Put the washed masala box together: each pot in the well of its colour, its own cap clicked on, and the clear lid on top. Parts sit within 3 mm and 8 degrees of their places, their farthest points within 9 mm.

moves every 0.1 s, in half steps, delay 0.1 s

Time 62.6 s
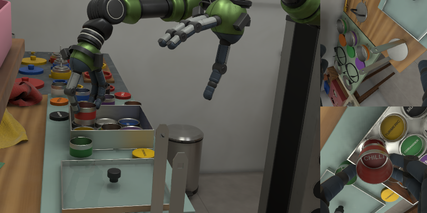C517 R461585513500600500554500584044t500469645i512530646m488530647e535517584 L517543447445572457557569544126t500575645i512426647m488426647e603517513

hold
hold
hold
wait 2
R501498503
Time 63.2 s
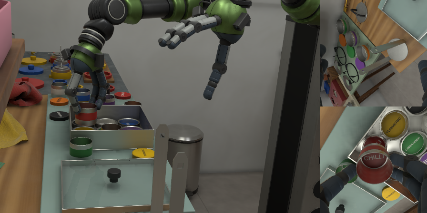C517 R461585513500600500554500584044t500469645i512530646m488530647e535517584 L517543447445572457557569544126t500575645i512426647m488426647e603517513

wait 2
R500522504
R500544504503502499500
R500560504
R501562503
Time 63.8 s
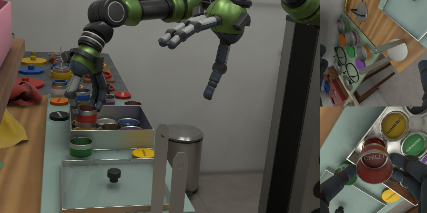C517 R461589513501600500555499584044t500469645i512530646m488530647e534516583 L517543447445572457557569544126t500575645i512426647m488426647e603517513

R502554501
R502542501
R502526501
hold
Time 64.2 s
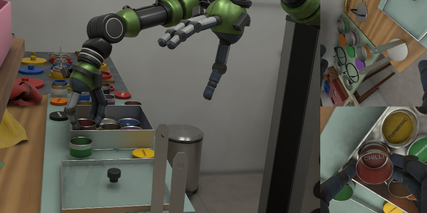C517 R461597513501600501555499583044t500469645i512530646m488530647e532515582 L517543447445572457557569544126t500575645i512426647m488426647e603517513

hold
R501500503
hold
hold
R503498504t500505499i500496499m500496499
